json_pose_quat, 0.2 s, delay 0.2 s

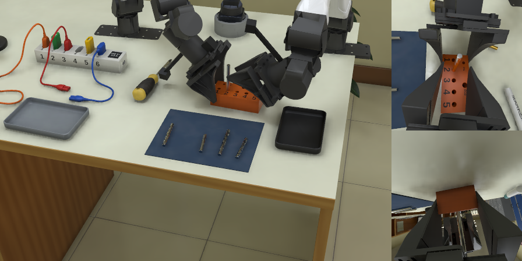R 372 19 20, 9 72 -69, -99 13 1, 60. L 386 67 88, -22 -77 -60, -96 29 -1, 42. Camera 1526 219 776, -78 -17 -60, -20 98 -2
{"right": {"position": [0.372, 0.019, 0.020], "rotation": [0.295, -0.603, 0.693, 0.264], "gripper": 0.060}, "left": {"position": [0.386, 0.067, 0.088], "rotation": [0.358, 0.532, -0.717, 0.272], "gripper": 0.042}}

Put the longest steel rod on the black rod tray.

{"right": {"gripper": 0.050}, "left": {"position": [0.381, 0.054, 0.081], "rotation": [0.358, 0.527, -0.722, 0.271], "gripper": 0.000}}
